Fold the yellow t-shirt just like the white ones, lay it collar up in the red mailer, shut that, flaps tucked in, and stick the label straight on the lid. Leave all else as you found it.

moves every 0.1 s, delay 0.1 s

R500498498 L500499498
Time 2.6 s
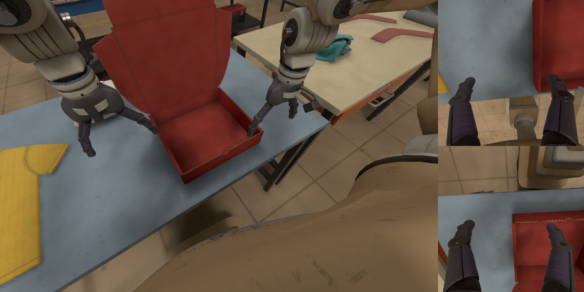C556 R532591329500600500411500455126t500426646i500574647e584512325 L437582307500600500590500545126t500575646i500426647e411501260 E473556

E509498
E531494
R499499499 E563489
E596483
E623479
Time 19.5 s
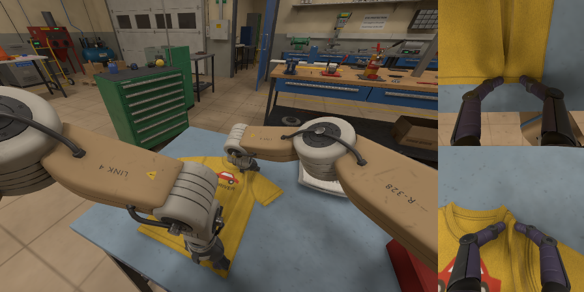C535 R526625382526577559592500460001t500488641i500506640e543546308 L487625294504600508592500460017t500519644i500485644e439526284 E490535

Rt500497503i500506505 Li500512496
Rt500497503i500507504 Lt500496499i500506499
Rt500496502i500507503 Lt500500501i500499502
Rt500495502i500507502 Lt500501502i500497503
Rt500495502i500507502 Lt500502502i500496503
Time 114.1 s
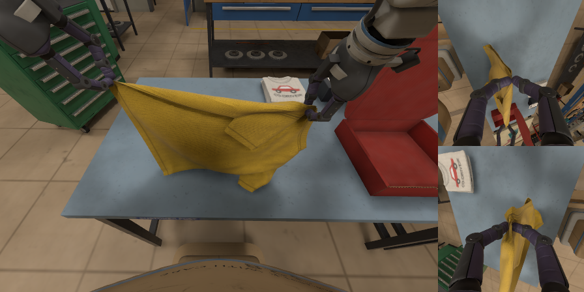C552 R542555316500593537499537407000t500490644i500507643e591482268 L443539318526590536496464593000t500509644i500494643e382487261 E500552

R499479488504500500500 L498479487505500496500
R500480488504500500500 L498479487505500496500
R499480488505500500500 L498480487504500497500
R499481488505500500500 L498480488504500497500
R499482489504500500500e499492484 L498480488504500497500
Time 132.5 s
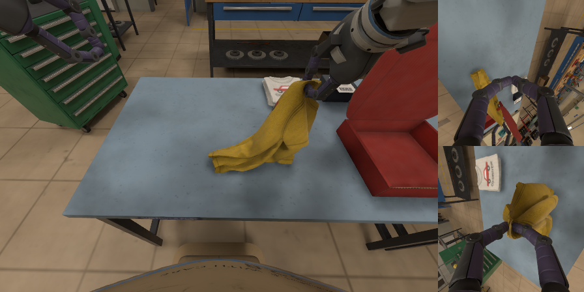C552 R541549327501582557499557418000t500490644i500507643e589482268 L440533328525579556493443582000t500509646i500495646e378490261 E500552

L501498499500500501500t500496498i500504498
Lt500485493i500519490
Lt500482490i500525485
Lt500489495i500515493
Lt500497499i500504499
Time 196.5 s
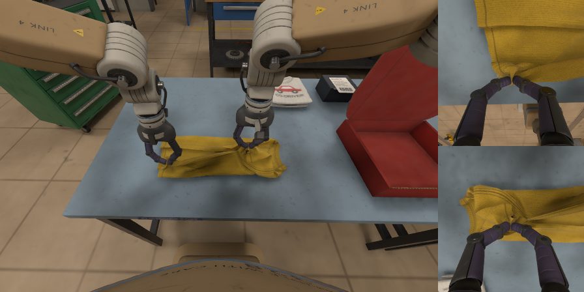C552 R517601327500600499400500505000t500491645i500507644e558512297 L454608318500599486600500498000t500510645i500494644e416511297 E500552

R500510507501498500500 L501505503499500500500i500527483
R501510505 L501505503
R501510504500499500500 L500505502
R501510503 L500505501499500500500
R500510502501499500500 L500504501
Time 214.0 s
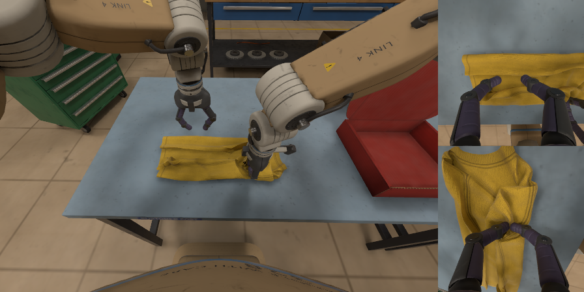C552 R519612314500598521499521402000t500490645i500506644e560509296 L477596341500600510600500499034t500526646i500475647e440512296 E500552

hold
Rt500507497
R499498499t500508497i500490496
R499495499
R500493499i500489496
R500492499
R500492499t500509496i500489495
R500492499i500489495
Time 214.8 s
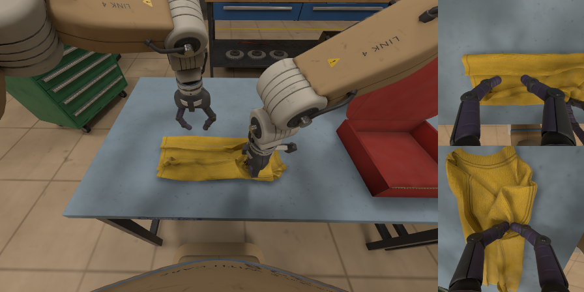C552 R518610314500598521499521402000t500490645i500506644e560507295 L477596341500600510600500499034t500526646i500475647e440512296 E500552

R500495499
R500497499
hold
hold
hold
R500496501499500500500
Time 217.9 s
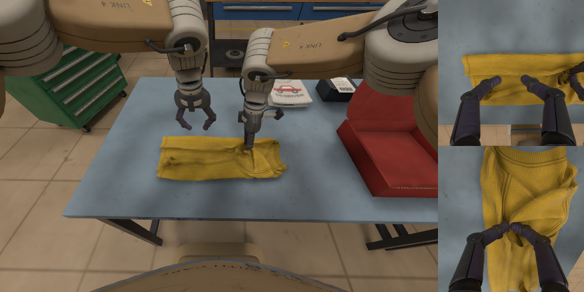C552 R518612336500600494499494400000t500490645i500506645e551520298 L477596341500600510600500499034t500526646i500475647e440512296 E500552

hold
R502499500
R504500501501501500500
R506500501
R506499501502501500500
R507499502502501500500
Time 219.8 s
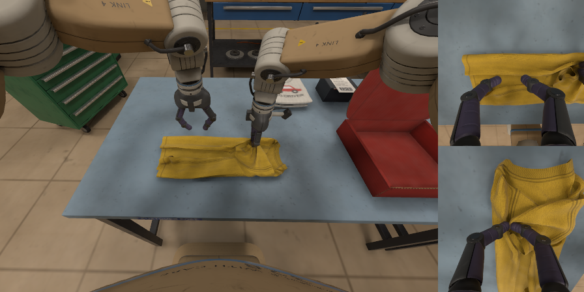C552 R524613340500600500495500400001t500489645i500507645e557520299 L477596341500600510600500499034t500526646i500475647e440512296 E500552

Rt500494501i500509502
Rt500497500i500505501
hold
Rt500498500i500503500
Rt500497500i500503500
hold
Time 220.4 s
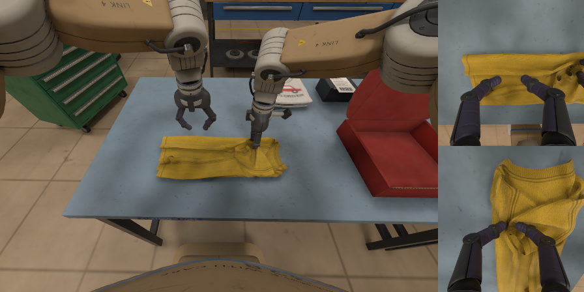C552 R524613340500600500496500400018t500482646i500517647e557520299 L477596341500600510600500499034t500526646i500475647e440512296 E500552

Rt500499500
R501498498t500499500i500502500
R501493499502502500500
R500485501504505500500i500501500
R499482500505507500500
R499484497504509501500
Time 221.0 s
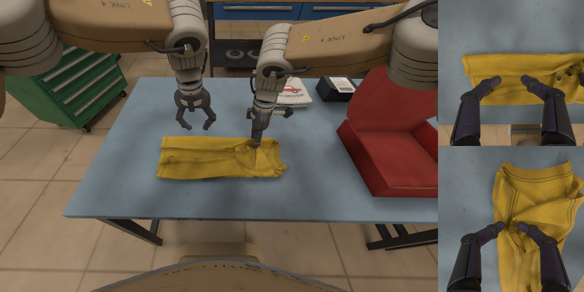C552 R524608341500600505489505401022t500481646i500519647e559516298 L477596341500600510600500499034t500526646i500475647e440512296 E500552

R499485495504510501500
R498487494504511501500
R497489494504512501500
R497491493505513501500t500497500i500502500
R497493492504514502500t500496500i500504500
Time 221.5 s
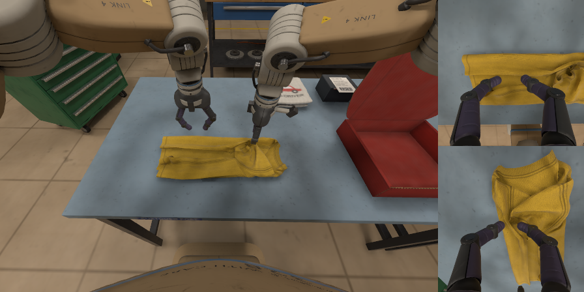C552 R523602339499599512470512405022t500481646i500519647e563513297 L477596341500600510600500499034t500526646i500475647e440512296 E500552

R496494492503515503500e502497499
R495495492502515503500
R495494491501515503500
R494494491501516504500
R494495490502516504500
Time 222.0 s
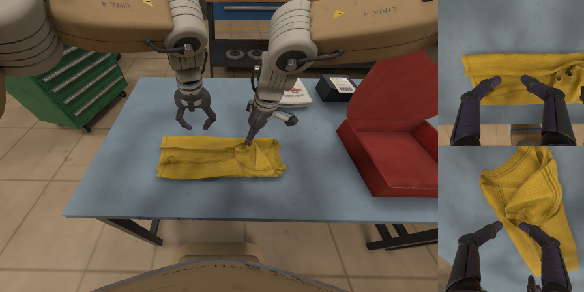C552 R521599335498598518441513420029t500477646i500523647e566511297 L477596341500600510600500499034t500526646i500475647e440512296 E500552

R493496490502516504500
R492496489502517504500
R492496489502517504500
R491496489502516504500
R491497488502516503500e492497499
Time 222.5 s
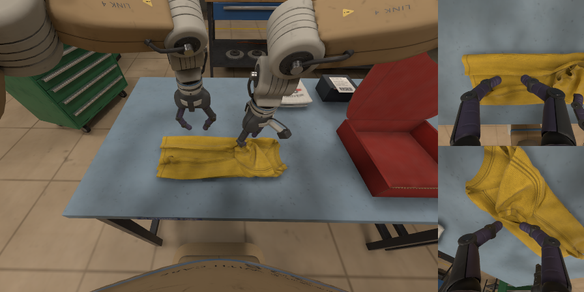C552 R517598330497597522420511440030t500477646i500523647e566512297 L477596341500600510600500499034t500526646i500475647e440512296 E500552

R490497488502516503500e489492497
R490497488502516504500e490493497
R490497489502515504500e491499499
R490497489501515504500
R490498488501514503500e489499499
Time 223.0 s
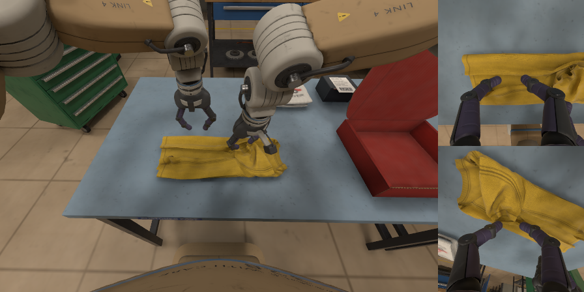C552 R511597325498596527406507467030t500477646i500523647e561509296 L477595341500600510600500499034t500526646i500475647e440512296 E500552

R490498488502513503500e486493496
R490498489502512503500e487494496
R491498490501512503500e489498498
R492499491501511502500
R492499491501510502500
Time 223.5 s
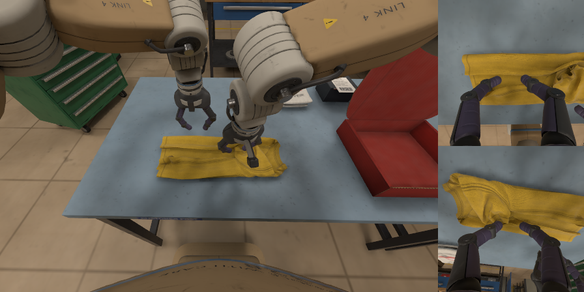C552 R506597319500595530400502492030t500477646i500523647e554507294 L477596341500600510600500499034t500526646i500475647e440512296 E500552

R493498491501508502500e490498497
R495498494501505501500e493497497
R498499497e497499499
R500499498500501501500
hold
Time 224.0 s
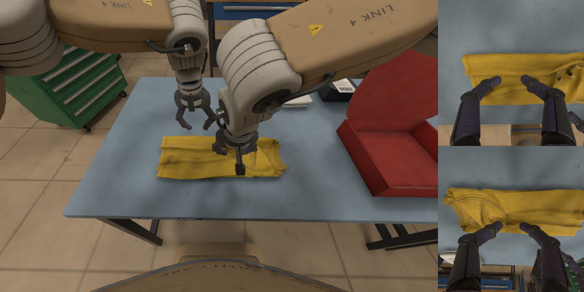C552 R504597317500595532400500501030t500477646i500523647e551506293 L477596341500600510600500499034t500526646i500475647e440512296 E500552

R500499499500500500500
R500499499
hold
B500496500
B501488500
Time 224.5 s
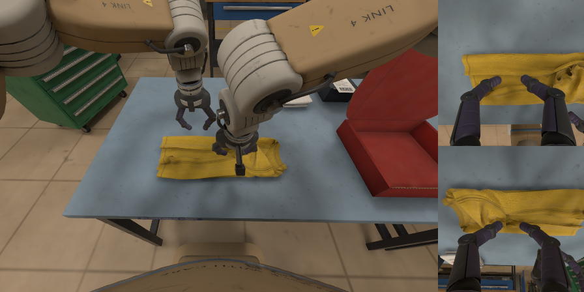C552 R504597317500595531400500501030t500477646i500523647e552506293 L477596341500600510600500499034t500526646i500475647e441512296 E500552

B502477500
B502466501
B503457501
B504449501
B504442501
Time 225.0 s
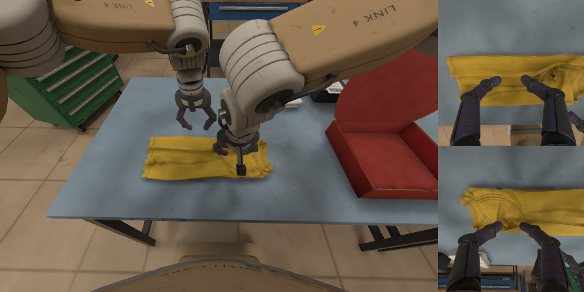C552 R504597317500595531400500501030t500477646i500523647e555506294 L478596341500600510600500499034t500526646i500475647e444512296 E500552

B504438501
B504435500
B504433500
B505436501
B505439501
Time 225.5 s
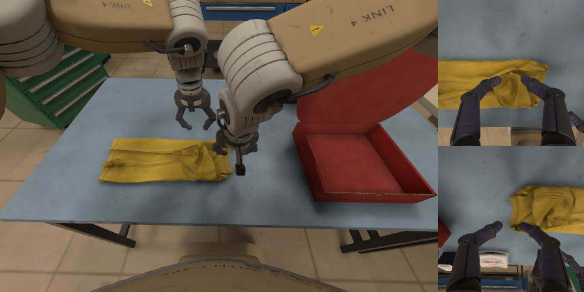C552 R504597317500595531400500501030t500477646i500523647e550506293 L477596341500600510600501499034t500526646i500475647e439512296 E500552

B504442501
B503448501
B503458500
B502467500
B501478500
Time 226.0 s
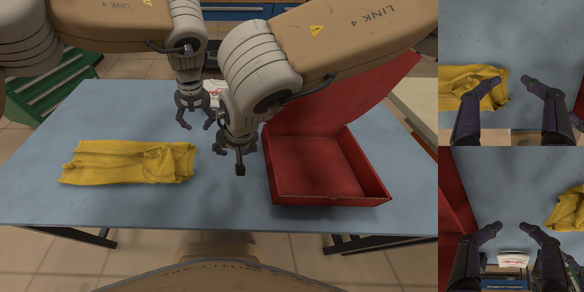C552 R503597317500595531400499501030t500477646i500523647e551506293 L477596341499600510600501499034t500526646i500475647e440512296 E500552

B501488500
hold
hold
hold
hold
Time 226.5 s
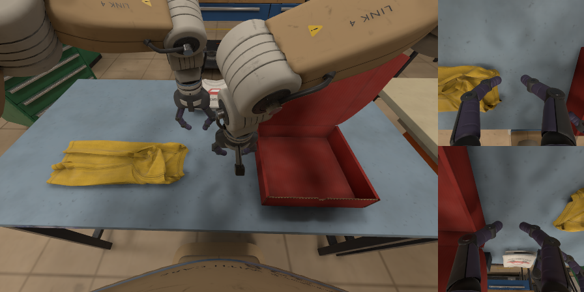C552 R504597317500595531400500501030t500477646i500523647e551506293 L477596341500600510600500499034t500526646i500475647e440512296 E500552

hold
hold
R494499497500500502500t500499500i500501500 L496499498501500501500t500499500i500501500
R487499494500499504500 L493499497501500502500
R484499493500499506500t500499500 L492499496501500502500
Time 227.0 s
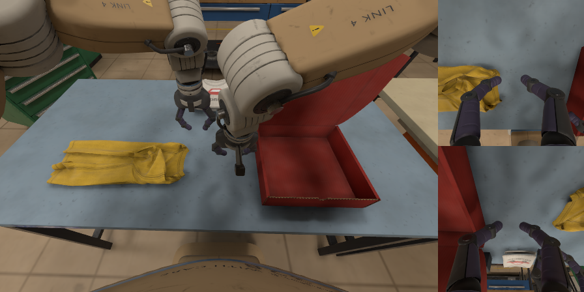C552 R502597316498595531400498501030t500476646i500523647e550506293 L476596341499599510600502499033t500525646i500475647e439511296 E500552

R482499492500499507500 L491500496501500503500
R480499492500499507500 L491501496502500503500
R478499491499499508500 L490502496502500504500
R476500491499499509500 L489502495502500504500
R475500491500499510500 L490503495502500504500
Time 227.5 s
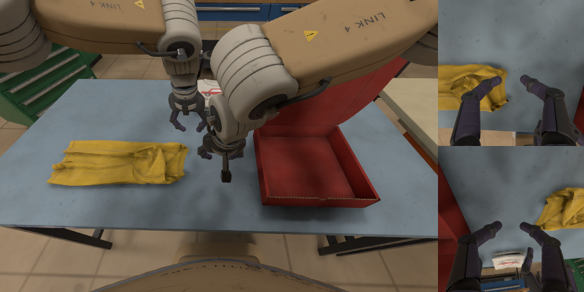C552 R491597312485594530401485499031t500476646i500524647e549509295 L471597340493599513600507499032t500525646i500476647e437510296 E500552

R475500491500499510500 L491504496502500504500
R476501491500498509500 L491504496501500504500
R476502492500498509500e496508502 L492505496501500504500
R477504491499499509500 L493506495501500504500
R478506492499499508500 L494506496501500503500
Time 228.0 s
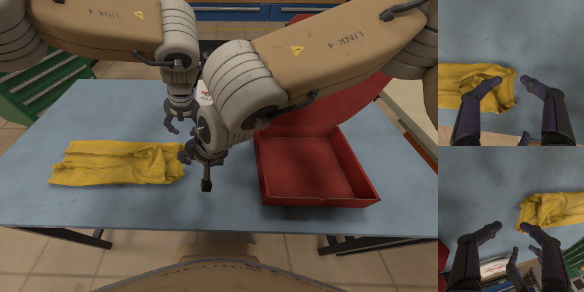C552 R477598308469590529405468497032t500476646i500524647e547514296 L466600338486598516599514499032t500525646i500476647e436511296 E500552

R479508493500499507500 L494507496501500503500
R482509494500499507500 L495507496501499503500
R484509494500499506500 L496507497
R486508495500499505500 L498506497501500502500
R487507495500499505500 L498505497
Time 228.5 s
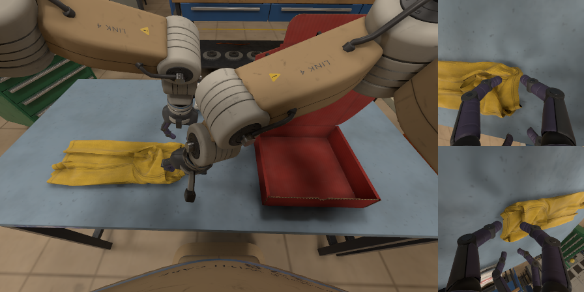C552 R465604305457586528410456496032t500476646i500524647e543521297 L463605337481597517598519500032t500525646i500476647e437513297 E500552

R493503497 L499503498
R499500498
hold
hold
R500499499
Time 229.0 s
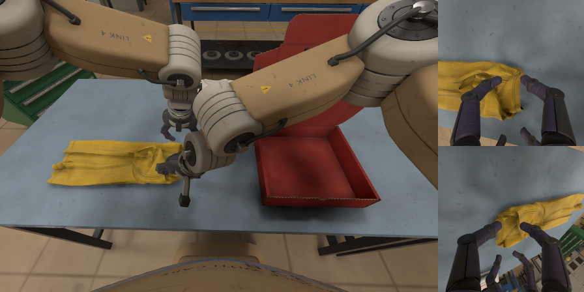C552 R463605304454585528411454495032t500476646i500524647e543523297 L463606337480596518598520500032t500525646i500476647e437514297 E500552

L500498499500500501500
R500500499t500494500i500506500 L500500499500500500500t500504500i500496500
R499501500500500499500 L500502499
R498503501500500498500 L500504500500500499500
R498504501500500498500 L500505501500500498500
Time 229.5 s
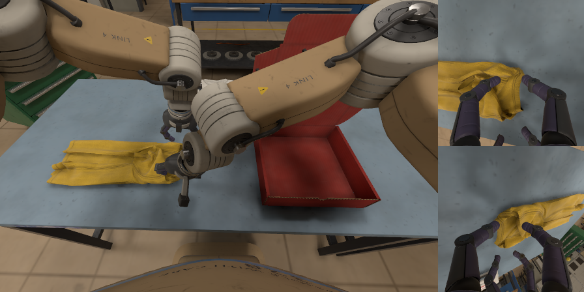C552 R463607305456586527411456495043t500470646i500529647e542524297 L463607337481597517598519500039t500529646i500472647e437515298 E500552

R498505500500500497500 L500506501
R498506500500500497500 L500507500500501498500
R498506500500501497500 L501507499
R498506501 L501507499500500499500
R498507501 L500508500
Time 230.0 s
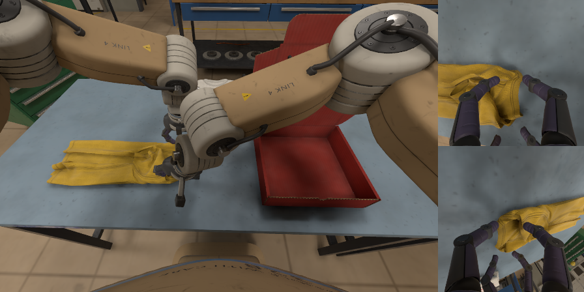C552 R461611306460587527409459496043t500470646i500530647e538526296 L463612338484597517599517500040t500529646i500472647e435517299 E500552

R499507500e499512502 L500508500
R500506500e501514503 L500507499
R500506500 L500506499
R499505499 L500506499
R499504499 L501505499
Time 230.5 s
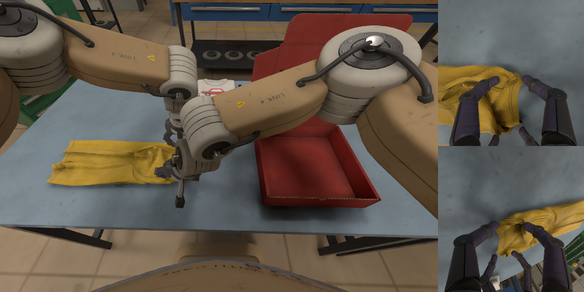C552 R461614306460587527409460496043t500470646i500530647e537530296 L463616338484597517599517500040t500529646i500472647e436520300 E500552

R500502499 L501503499
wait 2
Rt500499500i500499499 Lt500499500i500501500
R500501499t500503500i500493499 Lt500496499i500507498
Rt500507499i500488497 Lt500492498i500513497
Rt500512497i500482495 L499500498t500488496i500519494
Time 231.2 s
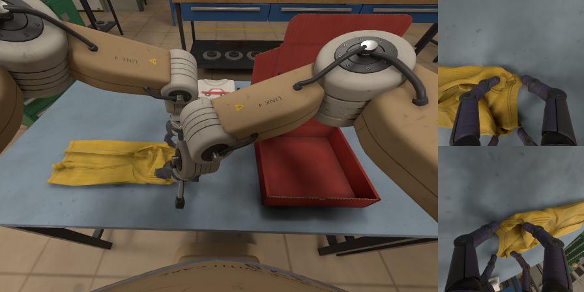C552 R461615306460588527409460496033t500474645i500524646e537531297 L463617338484597517599516499030t500524645i500477645e436521300 E500552

R500500500t500512497i500483495 Lt500490498i500515496
R501500499t500512497i500483495 Lt500492498i500511497
R501500499t500506499i500493499 Lt500494500i500507499
Rt500495503i500507505 Li500504500
Rt500497503i500504504 L500499499t500499501i500500501
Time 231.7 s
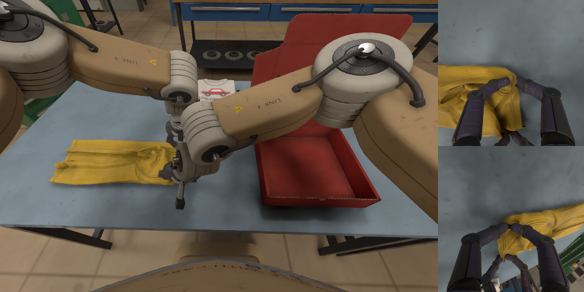C552 R461616306460587528409459496004t500487643i500507642e537532297 L463617338484597517599517500004t500512643i500492642e436521300 E500552

R501499499t500500501i500500501 Lt500500501i500499501
R501500499t500502500i500498500 Lt500501501i500497502
Rt500498501i500504501 Lt500504502i500494503
Rt500495502i500509503 Lt500505502i500492503
Rt500498501i500507502 Lt500503501i500495502
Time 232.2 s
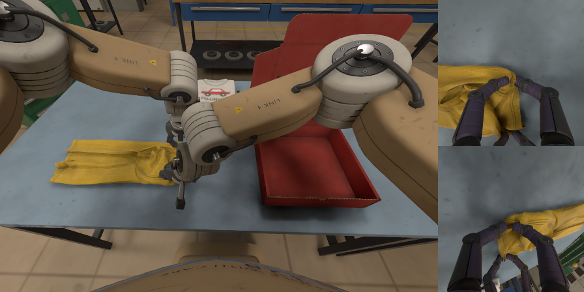C552 R461616306460587528409459496012t500484645i500513645e537532297 L463617338484597517599517500012t500516645i500486646e436521300 E500552

Rt500498501 Lt500501501
R500500499 L501500499
Rt500504499i500491497 Lt500495498i500508497
R501501499t500510496i500482493 Lt500491496i500515494
Rt500514494i500477490 Lt500489495i500518492
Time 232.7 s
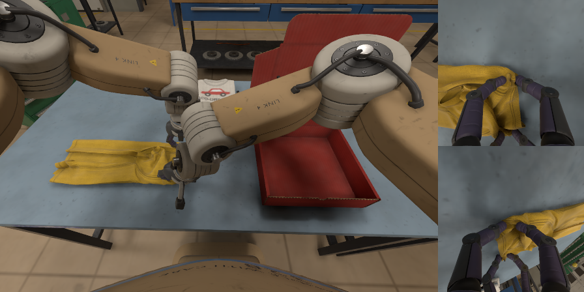C552 R461616306460587528409460496010t500486645i500513645e537532297 L463617338484597517599517500009t500514645i500487645e436522300 E500552

Rt500512495 Lt500494498i500511496
Ri500487494 Lt500498500i500504499
R500499499t500509497
L500499499t500497500
Rt500510496i500487494 Lt500496499i500505498
hold
Rt500510495 Li500506498
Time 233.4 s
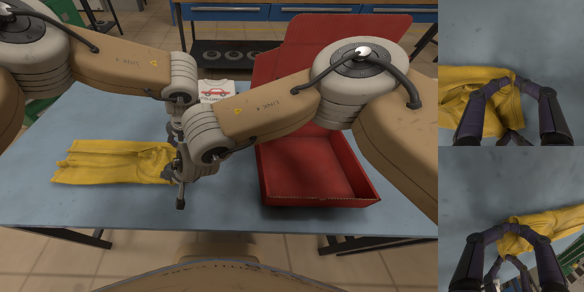C552 R460617307460587527409459496000t500492643i500503643e537533297 L463618338484597517599517500002t500511644i500492644e436522300 E500552

Rt500511495i500486493
hold
R501497499 L500497499t500496499
R501495499i500485493 L501495499
R501493499 L501493498
R501492499t500511495 L501491498i500507498
R502493499t500512495 L501491499
R502493499i500484492 L501492499t500495498
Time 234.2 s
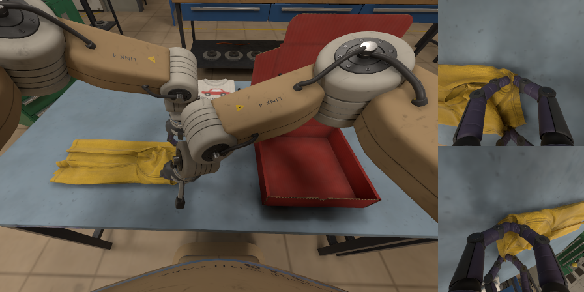C552 R461615306460587527409459496000t500492644i500503643e537531297 L463615338484597518599517500002t500510645i500492645e436520299 E500552

R501493499 L501493499i500507497
R500494499t500501502i500501503 L501494499
L500495499
R501498499t500503501i500500502 L500497498
Rt500505498i500494498
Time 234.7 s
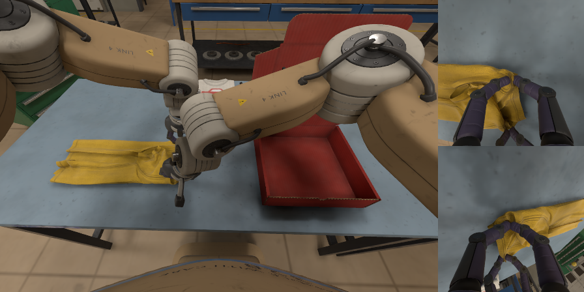C552 R461612307460587528409459496000t500492647i500506647e538530297 L463612338484597517599517499001t500510645i500492645e436518299 E500552

Ri500494498
Rt500505498
Rt500504498i500495498
R500497499t500500499i500500499
R499496499t500496499i500505499
R498496498t500484499i500518500
R498495498500500501500t500494500i500509501
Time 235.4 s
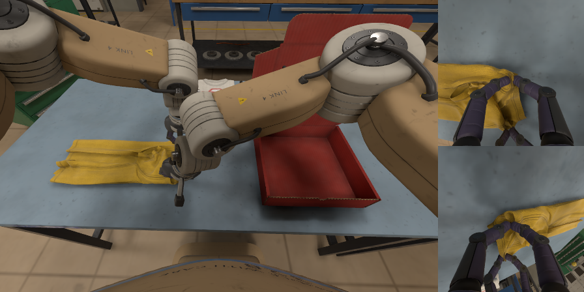C552 R460612306460587527409459496006t500487646i500510646e537529296 L463612338484597517599517500001t500510645i500492645e436518299 E500552

R498495498t500486500i500517501
R498495499t500494500i500507500
R498495499t500488500i500512500
R498496499
R498499499
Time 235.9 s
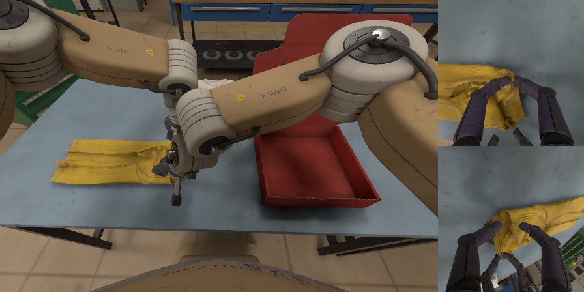C552 R459610306459587527409459496037t500473646i500526647e537528296 L463612338484597517599517500001t500510645i500492645e436518299 E500552

R498501499e501509501
R498502500e501513502
R499502500
R499503499
R499504499
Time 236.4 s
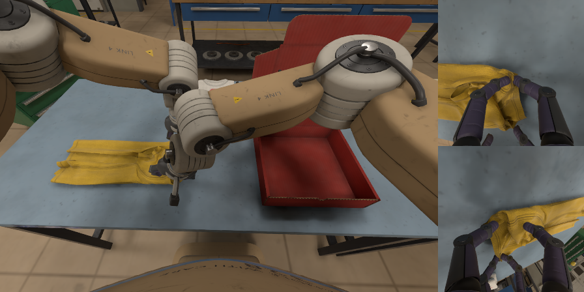C552 R458612306459587527409459496044t500469646i500530647e536533296 L463613338484597517599517499001t500510645i500492645e436519299 E500552

R500503499e502510502
R500504499
R501504499
R501503499e502509501
R501504499
